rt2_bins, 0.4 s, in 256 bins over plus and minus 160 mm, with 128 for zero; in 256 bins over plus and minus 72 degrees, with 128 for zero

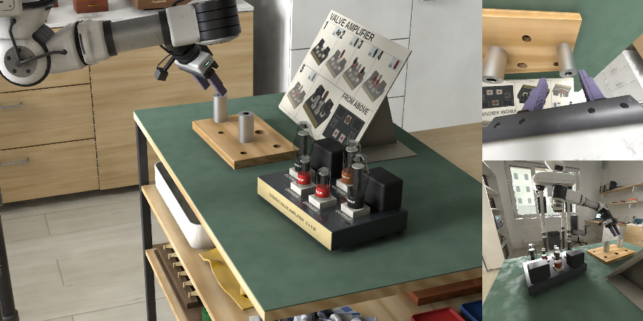R 674 339 122, 53 25 -81, -43 90 0, 58. Base. Camera 262 -1538 773, 23 89 -41, 97 -25 0

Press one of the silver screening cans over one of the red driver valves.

0 128 138 124 128 129 132 121 128 128 128
